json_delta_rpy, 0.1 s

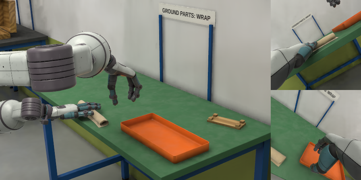R 674 -373 956, 0 0 -100, 99 -12 0, 54, tips 21 21 154, 34 95 154, 9 95 155. L 633 -99 748, 47 -9 -88, -87 11 -48, 35, tips 73 -128 92, 38 -178 118, 6 -189 125. Base. Camera -252 -1573 1536, 60 73 -34, 76 -65 -4

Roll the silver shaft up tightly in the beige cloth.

{"left": {"position": {"x": -10.7, "y": 1.3, "z": 0.6}, "grip": 0.31, "thumb": {"thumb_x": 1.6, "thumb_y": 1.1, "thumb_z": 0.6}}}
